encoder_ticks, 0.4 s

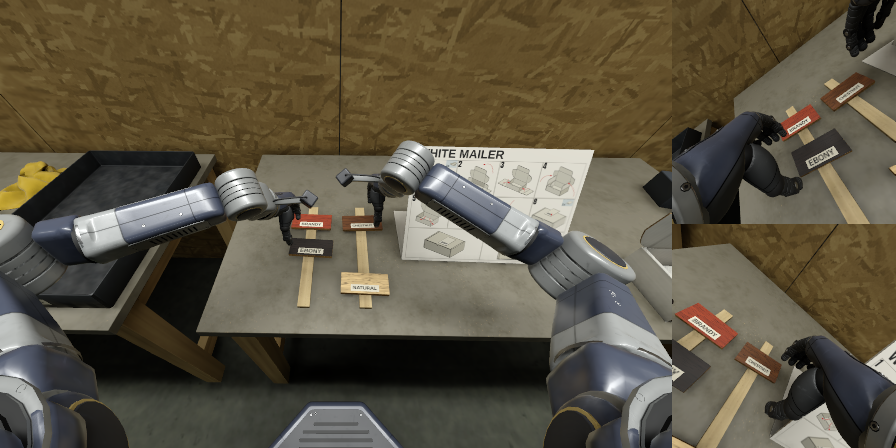R joints 30 73 -74 92 43 -84 53, 571 -99 132, -1 0 -100, 100 3 -1, 69, tips 15 5 125, 21 89 126, 4 89 125, -12 89 122, -28 91 109. L joints 42 84 -92 103 54 -66 66, 529 110 111, -1 -10 -99, -100 7 1, 68, tips 15 -5 124, 21 -88 125, 4 -88 125, -12 -89 122, -27 -90 109. Torso joints 529. Base. Head 0 48. Camera 113 0 588, 67 0 -74, 0 -100 0
2390,2876,1202,3096,2536,1096,2654,69,15,5,125,21,89,126,4,89,125,-12,89,122,-28,91,109,2526,3008,997,3217,2662,1299,2798,68,15,-5,124,21,-88,125,4,-88,125,-12,-89,122,-27,-90,109,529,0,0,2048,2048,2593

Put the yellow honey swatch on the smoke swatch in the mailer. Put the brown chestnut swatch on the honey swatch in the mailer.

2335,2840,1164,2907,2502,1250,2602,69,15,4,124,21,90,125,4,89,125,-12,90,122,-28,91,109,2512,2949,945,3175,2589,1355,2807,68,15,-5,124,21,-89,125,4,-89,125,-12,-89,122,-27,-91,109,529,0,0,2048,2048,2593
